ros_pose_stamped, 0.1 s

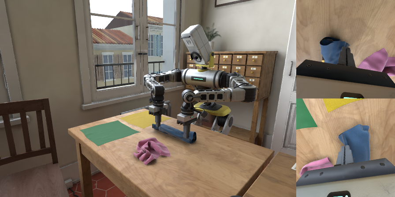R 512 -15 791, 1 0 -100, -100 3 -1, 2. L 517 191 792, 0 0 -100, 100 -2 0, 2. Base. Camera 1269 690 1210, -67 -70 -24, -72 69 -1
right_pose: {position: {x: 0.5117, y: -0.0150, z: 0.7914}, orientation: {x: -0.697, y: 0.717, z: -0.004, w: 0.003}}
right_gripper: {position: 0.0019}
left_pose: {position: {x: 0.5170, y: 0.1909, z: 0.7918}, orientation: {x: 0.714, y: 0.700, z: 0.000, w: 0.003}}
left_gripper: {position: 0.0018}
base: {forward: 0.0000, left: 0.0000, turn_left: 0.000}

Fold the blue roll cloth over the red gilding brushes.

right_pose: {position: {x: 0.5014, y: -0.0140, z: 0.8210}, orientation: {x: -0.697, y: 0.717, z: -0.003, w: 0.001}}
right_gripper: {position: 0.0000}
left_pose: {position: {x: 0.5079, y: 0.1919, z: 0.8214}, orientation: {x: 0.714, y: 0.700, z: 0.000, w: 0.002}}
left_gripper: {position: 0.0027}
base: {forward: 0.0002, left: 0.0000, turn_left: 0.000}
